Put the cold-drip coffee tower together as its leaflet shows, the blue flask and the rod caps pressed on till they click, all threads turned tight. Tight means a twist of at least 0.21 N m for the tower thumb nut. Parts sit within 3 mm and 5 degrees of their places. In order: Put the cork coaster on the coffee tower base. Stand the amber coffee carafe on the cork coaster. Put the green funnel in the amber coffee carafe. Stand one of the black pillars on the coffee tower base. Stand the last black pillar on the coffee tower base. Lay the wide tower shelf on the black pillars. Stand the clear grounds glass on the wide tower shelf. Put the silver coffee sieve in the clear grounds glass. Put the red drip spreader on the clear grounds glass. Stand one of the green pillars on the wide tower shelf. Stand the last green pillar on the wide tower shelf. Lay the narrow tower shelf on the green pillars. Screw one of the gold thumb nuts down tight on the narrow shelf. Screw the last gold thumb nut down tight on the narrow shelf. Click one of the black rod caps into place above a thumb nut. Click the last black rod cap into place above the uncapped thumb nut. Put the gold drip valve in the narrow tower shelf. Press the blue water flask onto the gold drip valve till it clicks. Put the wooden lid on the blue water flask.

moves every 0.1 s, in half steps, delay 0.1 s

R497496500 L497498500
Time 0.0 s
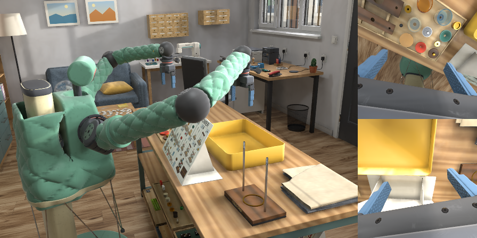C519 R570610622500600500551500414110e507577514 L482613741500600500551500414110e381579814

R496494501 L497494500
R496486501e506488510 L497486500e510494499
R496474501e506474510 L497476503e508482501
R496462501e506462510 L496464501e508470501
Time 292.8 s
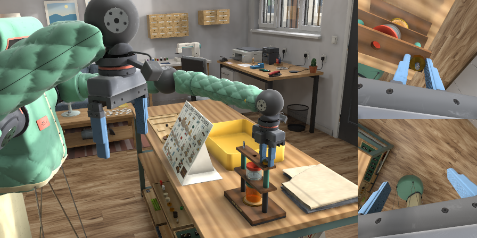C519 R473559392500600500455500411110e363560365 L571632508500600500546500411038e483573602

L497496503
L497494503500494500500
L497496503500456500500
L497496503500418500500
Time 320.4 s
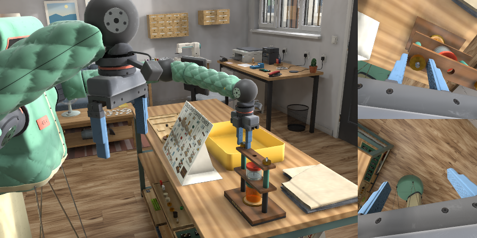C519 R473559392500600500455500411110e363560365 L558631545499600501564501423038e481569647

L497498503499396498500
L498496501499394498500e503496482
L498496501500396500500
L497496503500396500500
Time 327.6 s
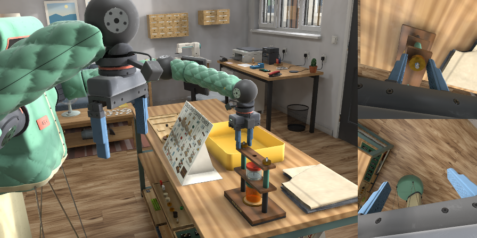C519 R473559392500600500455500411110e363560365 L558631545499600500584501554038e481566647

L498496501499396498500
L497498503500394500500
L497496503500396500500
L497496503500398500500e505492475
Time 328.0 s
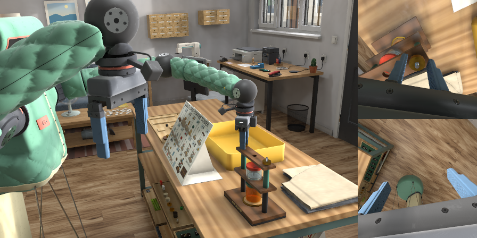C519 R473559392500600500455500411110e363560365 L558631545500600500522500598038e481564647

L497496503500394500500
L498496501500394500500
L497498503500396500500
L497496503500396500500
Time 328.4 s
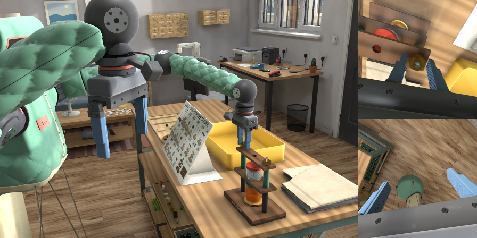C519 R473559392500600500455500411110e363560365 L558631545500600500445500584038e480561646

L498496501500404500500
L498496501500438500500
hold
hold
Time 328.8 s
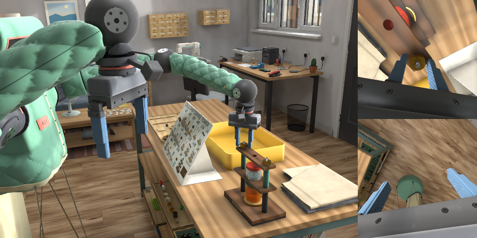C519 R473559392500600500455500411110e363560365 L558631545500600500414500550038e480559645

L497498503500500500482
hold
hold
hold
L497496503
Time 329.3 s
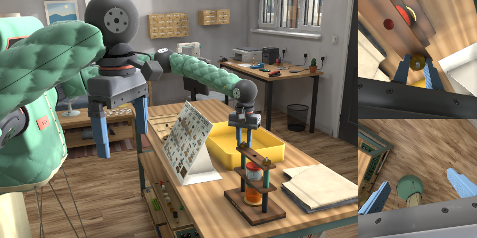C519 R473559392500600500455500411110e363560365 L558631545500600500414500550027e480559645

hold
L497496503500508500500
L497496503500544500490
L497496503500582500500
L497496503500600500500
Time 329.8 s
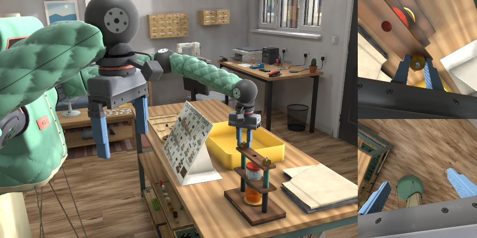C519 R473559392500600500455500411110e363560365 L559631545500600500427500568027e480560646

L497496503500604500500e507520481
L497496503500606500500
L497496503500606500500
L497496503500604500500
